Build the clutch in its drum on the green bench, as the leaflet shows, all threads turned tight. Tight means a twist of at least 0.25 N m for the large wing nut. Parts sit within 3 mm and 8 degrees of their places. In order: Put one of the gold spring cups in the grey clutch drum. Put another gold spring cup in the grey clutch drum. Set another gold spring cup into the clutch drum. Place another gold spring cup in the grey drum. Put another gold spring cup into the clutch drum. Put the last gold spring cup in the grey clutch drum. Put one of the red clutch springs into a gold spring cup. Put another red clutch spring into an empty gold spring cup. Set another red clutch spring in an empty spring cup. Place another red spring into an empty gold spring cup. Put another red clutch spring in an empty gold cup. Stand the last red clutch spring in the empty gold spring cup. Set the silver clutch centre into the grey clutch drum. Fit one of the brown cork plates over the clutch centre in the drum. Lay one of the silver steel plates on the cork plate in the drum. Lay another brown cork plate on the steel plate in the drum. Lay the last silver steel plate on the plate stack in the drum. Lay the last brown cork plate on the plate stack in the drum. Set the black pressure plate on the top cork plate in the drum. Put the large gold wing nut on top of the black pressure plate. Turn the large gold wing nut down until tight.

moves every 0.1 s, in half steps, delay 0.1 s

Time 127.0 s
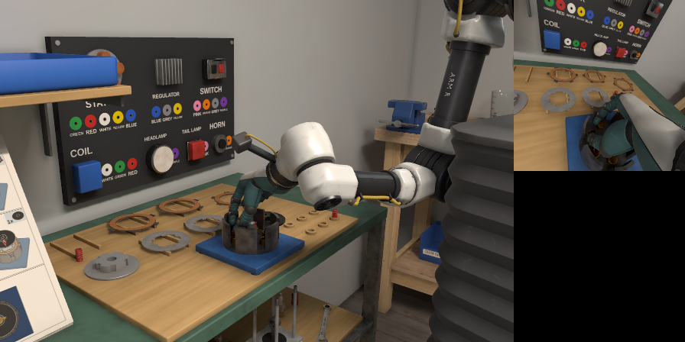C516 R491581454463593499473490596055t519531624i521564625m504639614r484634608l465618591e584561464

R502438498
R502454498
R502476498
hold
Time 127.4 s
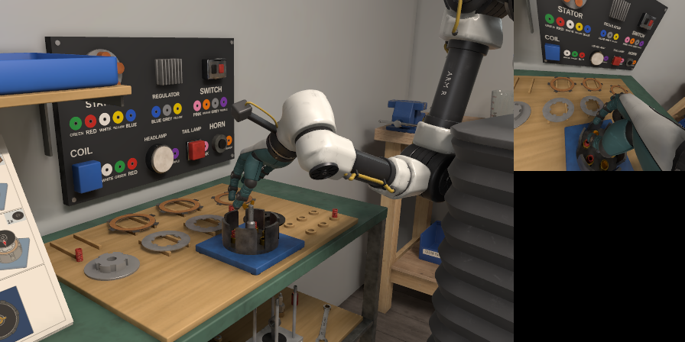C516 R491570454463593499473490596055t520531624i521564625m504639614r484634608l465618591e581561463

hold
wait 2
B503500495
B511499482
B521498465
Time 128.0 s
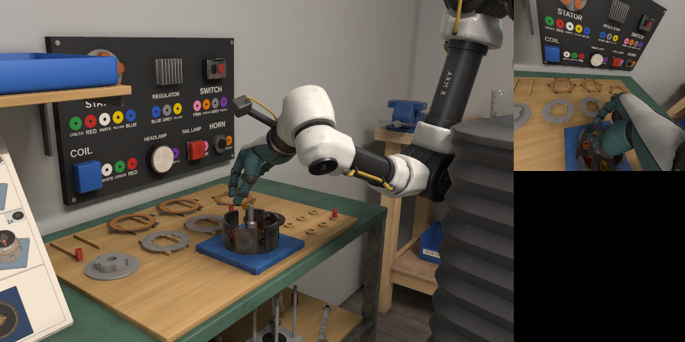C516 R491570455463593499474490596055t520531624i521564625m504639614r484634608l465618591e580561463

R493500495 B530497450
B535496443
B534496444
B529497452
